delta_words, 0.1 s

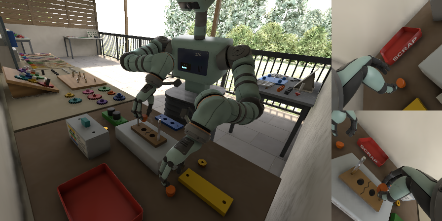R -61 276 508, -1 100 0, -70 0 -71, 20, tips 13 22 104, 20 55 105, 5 55 105. L 40 330 291, -4 100 1, 70 2 71, 38, tips 13 -14 104, 20 -65 106, 5 -64 105. Base. Camera 1185, 3 44 90, 100 -7 0

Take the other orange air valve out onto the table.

R left 3 up 45 away 1 tipaway 0 close 14t502517495i499491497m500493498 L left 1 up 48 away 4 tipaway 0 open 1t500500500i500499499m500498500 B500500500
